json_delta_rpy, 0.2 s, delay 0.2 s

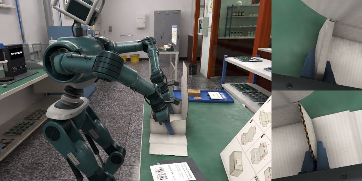R 506 -163 18, 42 3 -91, 6 -100 -1, 3. L 505 74 21, 41 2 -91, 5 -100 0, 10. Base. Camera 509 -1020 478, -18 94 -30, 98 18 -2

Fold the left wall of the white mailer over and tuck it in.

{"right": {"position": {"x": 6.7, "y": 13.5, "z": 0.7}, "rotation": {"roll": 0.2, "pitch": 0.3, "yaw": -1.3}, "grip": 0.00}, "left": {"position": {"x": 10.8, "y": 13.2, "z": 0.7}, "rotation": {"roll": 0.1, "pitch": -0.3, "yaw": -1.0}, "grip": 0.00}}
